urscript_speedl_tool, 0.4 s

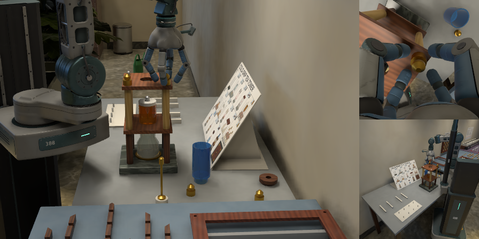R -40 419 1487, 0 100 0, -18 0 -98, 46, tips 0 -32 157, 33 0 157, 0 32 157, -32 0 157. Base. Camera 1459, 0 35 94, 100 0 0

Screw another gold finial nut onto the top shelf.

speedl(in_tool([0.006, 0.027, -0.109, 0.00, 0.00, 0.00]), a=5)
rq_move(157)
set_thumb([0.000, -0.008, -0.001])
set_index([0.006, 0.000, -0.002])
set_middle([0.000, 0.007, -0.002])
set_ring([-0.007, 0.000, -0.002])
set_base([0.000, 0.000, 0.000])
